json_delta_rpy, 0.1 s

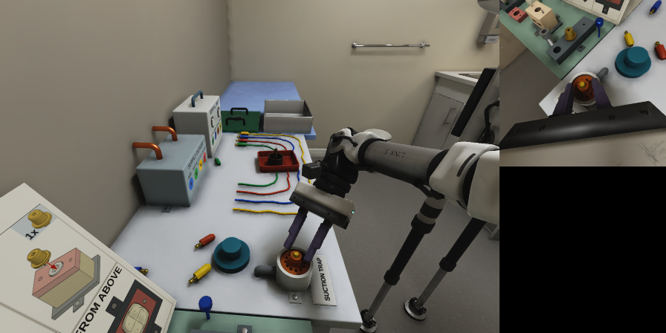R 646 -25 77, 60 41 -69, 56 -83 0, 33. Camera 805 233 438, -20 -83 -52, -97 24 -1

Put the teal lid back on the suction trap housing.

{"arm": {"position": {"x": 5.9, "y": -5.7, "z": 10.0}, "rotation": {"roll": -2.5, "pitch": 1.8, "yaw": 1.4}, "grip": 0.61}}
